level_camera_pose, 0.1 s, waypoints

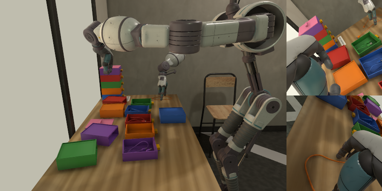R 152 492 1504, 1 100 0, -33 0 -94, 72, tips 21 -5 153, 21 121 155, 9 54 93. L -203 205 1062, 0 100 0, -4 0 -100, 24, tips 24 -27 133, 25 -89 136, 9 -54 93. Base. Camera 509, -1 31 95, 100 3 0
R538623626501600500467500406072t500500500i500500500m500500500 L449551516500600500496500400024t500500500i500500500m500500500 B500500500

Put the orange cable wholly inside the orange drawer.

R538623626502600500467501406073t501500500 L449551516500600500495500400024t500501500
